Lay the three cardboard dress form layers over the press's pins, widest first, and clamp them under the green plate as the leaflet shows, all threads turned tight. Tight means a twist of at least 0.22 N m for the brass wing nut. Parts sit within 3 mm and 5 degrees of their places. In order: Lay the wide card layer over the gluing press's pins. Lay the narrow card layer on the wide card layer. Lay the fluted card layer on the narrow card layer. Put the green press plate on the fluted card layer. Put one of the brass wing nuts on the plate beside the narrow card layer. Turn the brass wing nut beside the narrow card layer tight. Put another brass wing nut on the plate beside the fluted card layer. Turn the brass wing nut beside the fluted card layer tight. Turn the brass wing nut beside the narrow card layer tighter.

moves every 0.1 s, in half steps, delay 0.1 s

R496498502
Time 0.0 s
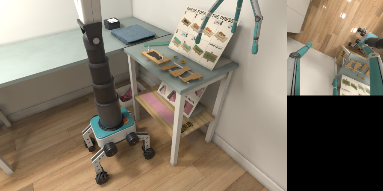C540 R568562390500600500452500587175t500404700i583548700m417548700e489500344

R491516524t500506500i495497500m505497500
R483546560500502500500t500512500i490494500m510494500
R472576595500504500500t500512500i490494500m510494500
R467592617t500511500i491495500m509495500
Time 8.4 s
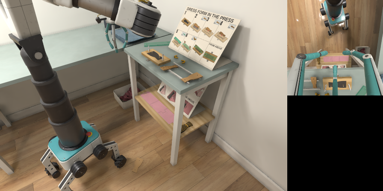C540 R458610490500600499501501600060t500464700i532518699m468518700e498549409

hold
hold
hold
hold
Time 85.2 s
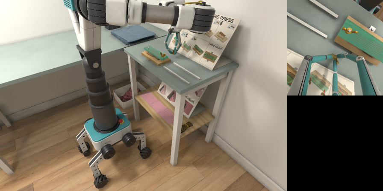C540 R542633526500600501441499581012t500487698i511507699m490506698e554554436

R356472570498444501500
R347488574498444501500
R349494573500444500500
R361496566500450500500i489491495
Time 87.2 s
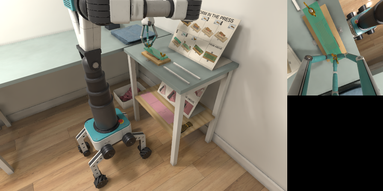C540 R504632544500600500408500540012t500487698i511506699m490506698e549555465

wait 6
Rt500504499i494496498m504497498
Rt500501500i500500501m500500501
R497496499500522500500t500499500i501500500m499500500
R497492497500562500500
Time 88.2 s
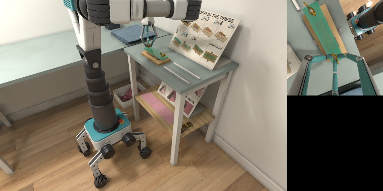C540 R504632544500600500409500540014t500487699i513507700m489506699e549556465

R497490497500598500500
R497492497500618500500
R497494497500624500500
R495498498500626500500i499500500m501500500e498512496
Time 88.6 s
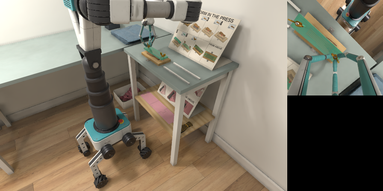C540 R504631544500600500442500582016t500485699i513507699m489506698e549558464

R496498500500626500500t500502499
R496498500500628500500
R496498500500628500500
R496498500500628500500i499499499
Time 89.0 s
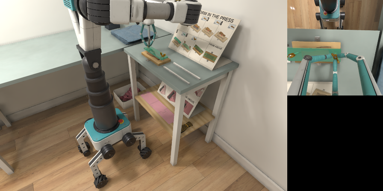C540 R504631544500600501522499598015t500485698i513507699m489506698e548560464

R496498502500626500500t500496500i504503499m494503500
R496498502500626500500t500487501i512507500m488507501e497516499
R495498502500604500500t500478500i517510500m483510501
R495496502500566500500t500472500i517510501m482510501
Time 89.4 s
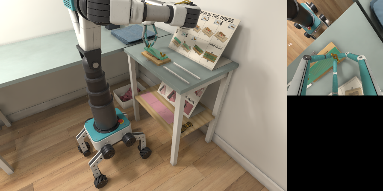C540 R504631544500600501580500560040t500472699i523513699m479512699e548563464

Rt500476499i515509500m483510500
Rt500491500
Rt500501501i505503500m494504500
hold
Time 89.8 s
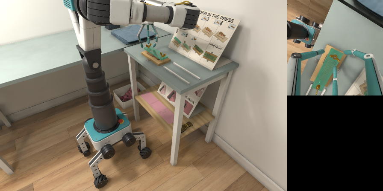C540 R504631544500600501587500549077t500453699i538522699m462522699e548564464

R504498498499500503500
R533492490491500515500
R560486482482500530500
R563488494476500544500
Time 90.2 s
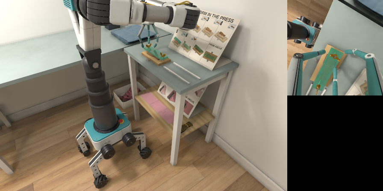C540 R506630543496600498587505549076t500455699i538522699m462522699e549563461

R542496512471500552500
R520508526471500552500
R508516527474500546500
R501526517483500531500
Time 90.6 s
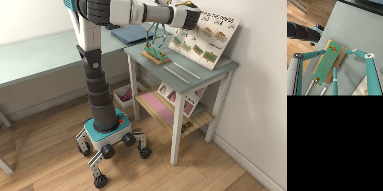C540 R512630544468593482581537545076t500455699i538522699m462522699e546565467

R499530507492500517500
R498528501
R496520500
R489512505
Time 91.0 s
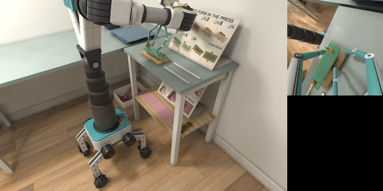C540 R512634545458588477576548543076t500455699i538522699m462522699e544568470

R483504510
R479500516
R480498520
R485498526
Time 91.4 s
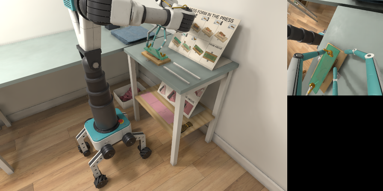C540 R510635546458588477576548543076t500456699i538522699m462522699e543569472

R491498528
R500498530
R508498527t500501500
R515498524t500502500
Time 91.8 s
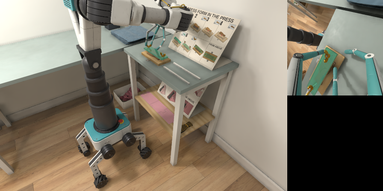C540 R509636551458588476576548543077t500453700i538522699m462522699e541569476

R521498517
R525498511t500504499
R528498503t500505499
R527498497t500506499
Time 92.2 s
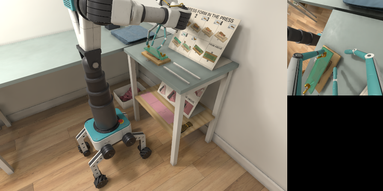C540 R513636553458588477576548543078t500453699i538522699m462522699e541568478

R526498489t500506500
R522498480t500506500
R515498474e514494476
R507498471
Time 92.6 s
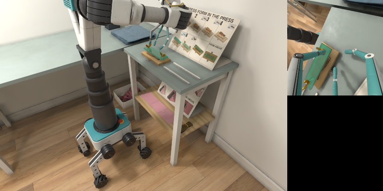C540 R516636551458588477577548543074t500458699i538522699m462522699e542568475

R500498470
R490498472t500498500
R482498475t500497500
R475498483t500495500
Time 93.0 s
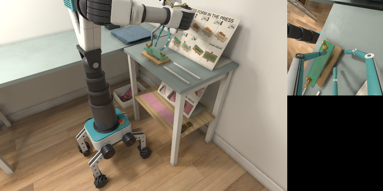C540 R516636547458588477577548543072t500461699i538522699m462522699e544568471

R471498489t500495500
R470498496t500493501
R469498503t500492501
R470498511t500493501
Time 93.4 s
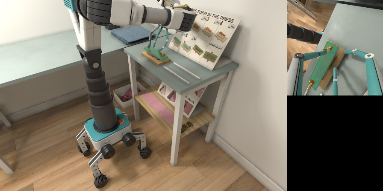C540 R512636545458588477577548543075t500457699i538522699m462522699e544568470

R473498518t500494500
R480498524t500496500
R486498528
R496498530
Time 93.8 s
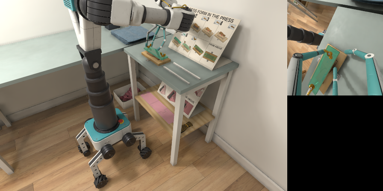C540 R509636548458588477576548543078t500452699i538522699m462522699e543569473

R504498529t500501500
R511498526
R518498521t500504500
R524498514t500505500
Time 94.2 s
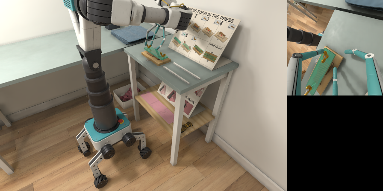C540 R510636552458588477576548543079t500450700i538522699m462522699e541568477

R525500507t500506500
R528500499t500507500
R526500491t500507500
R523498483t500507500
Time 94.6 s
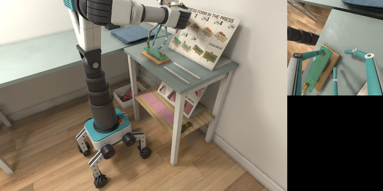C540 R514636553458588477576548543077t500454700i538522699m462522699e541568478

R519498479t500506499
R512498482
Rt500502500
hold
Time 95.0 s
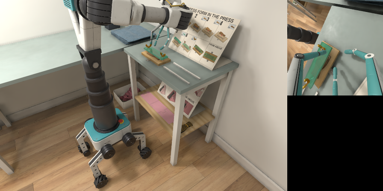C540 R517636551458588477577548543073t500460699i538522699m462522699e542568475

Rt500499500
Rt500498500
Rt500497500
R497498493t500496500
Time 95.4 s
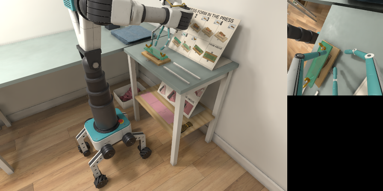C540 R517636550458588477577548543073t500459699i538522699m462522699e542568475

R495498485
R492498477t500496500
R487498475t500495500
R483498477
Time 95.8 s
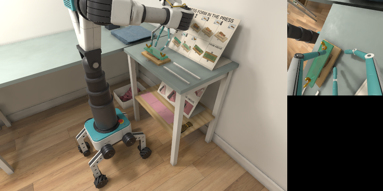C540 R517636548458588477577548543074t500458699i538522699m462522699e544568472

R477498482t500496501
R471498489t500496501e503498492
R467498495t500495501
R467498504
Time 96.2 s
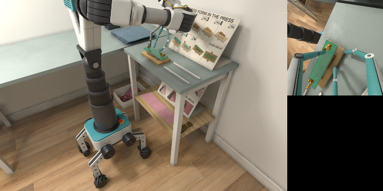C540 R514636545458588477577548543075t500456700i538522699m462522699e544568470

R470498511
R476498519
R480498524
R488498527
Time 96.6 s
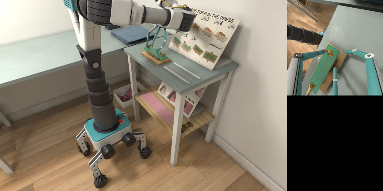C540 R509636547458588477576548543077t500453700i538522699m462522699e543569472

R495498528t500500499
R504498529
R509498526t500503499
R518498521t500503500
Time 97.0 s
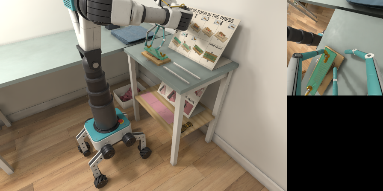C540 R509636551458588477576548543079t500451699i538522699m462522699e541568477

R524498514t500505500
R525498507
R526500499t500507500
R525500491t500507500
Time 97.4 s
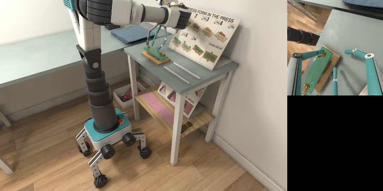C540 R513636553458588477576548543078t500452699i538522699m462522699e541568478

R524500485t500507500
R519498479t500506500
R512498473
R504498470
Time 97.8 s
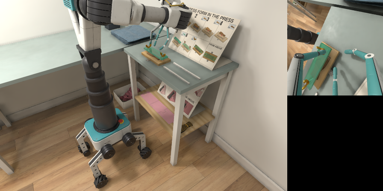C540 R517636551458588477577548543073t500459700i538522699m462522699e542568475

R495500469
R485500472t500498500
R479498477t500496500
R475498483t500495500
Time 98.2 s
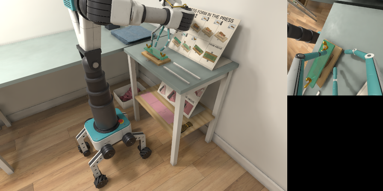C540 R516636546458588477577548543072t500461699i538522699m462522699e544569470

R472498491t500494500
R469498498t500493500
R468498507t500493500
R472498515t500494500
